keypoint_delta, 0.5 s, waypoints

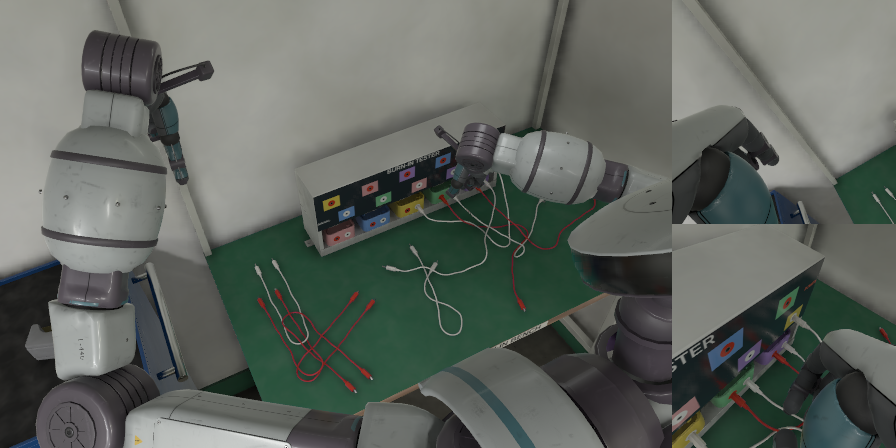R 237 1034 1063, -35 94 3, 71 24 67, 7, tips 24 39 133, 26 78 135, 9 55 92. L -327 586 743, 0 100 -1, 43 -1 -90, 84, tips 22 14 152, 22 -126 154, 8 -55 93. Base. Camera 1190, -6 73 68, 100 8 0

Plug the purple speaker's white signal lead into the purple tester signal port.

R368537389523510502504500507t500500500i500500500m500500500 L500498499500501502500501502t500500500i500496498m500501500
